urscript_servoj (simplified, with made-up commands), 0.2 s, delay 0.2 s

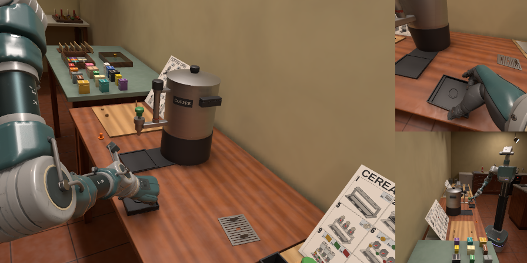R joints -50 29 9 111 -16 -24 104, 276 -350 45, 44 31 -85, 58 -82 0, 69, tips 15 -12 123, 15 101 125, 6 43 75, -10 40 66, -21 39 60. Torso joints 810. Base. Camera -438 -591 656, 89 11 -45, 18 -98 12
servoj([-0.8784, 0.5105, 0.1589, 1.9392, -0.2798, -0.4146, 1.8225])
rq_move(72)
set_thumb([0.015, -0.012, 0.123])
set_index([0.015, 0.101, 0.125])
set_middle([0.006, 0.043, 0.075])
set_ring([-0.010, 0.040, 0.066])
set_little([-0.021, 0.039, 0.060])
set_torso([0.810])
set_base([0.000, 0.000, 0.0000])

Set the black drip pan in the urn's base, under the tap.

servoj([-0.8000, 0.4751, 0.1174, 1.8867, -0.3007, -0.4267, 1.8033])
rq_move(71)
set_index([0.015, 0.105, 0.123])
set_middle([0.006, 0.043, 0.074])
set_base([0.000, 0.000, 0.0002])
